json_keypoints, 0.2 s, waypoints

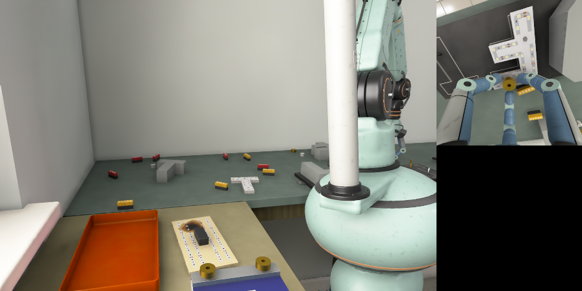R 23 -399 52, 1 0 -100, 97 23 1, 33, tips 0 -24 147, 21 13 147, -21 13 147. Base. Camera -327 775 381, 70 -67 -25, -70 -72 0
{"arm": {"points": [22.5, -399.2, 172.2, -2.5, -405.3, 52.0, 49.0, -393.2, 52.3], "thumb": [0.0, -24.1, 146.6], "index": [21.2, 12.6, 146.5], "middle": [-21.1, 12.7, 146.8]}, "base": [0.0, 0.0, 0.000]}

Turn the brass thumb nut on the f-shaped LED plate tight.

{"arm": {"points": [23.0, -398.6, 172.1, 3.9, -417.3, 52.2, 42.5, -381.1, 52.0], "index": [21.1, 12.4, 146.6], "middle": [-21.0, 12.7, 146.8]}, "base": [-0.1, 0.0, 0.000]}
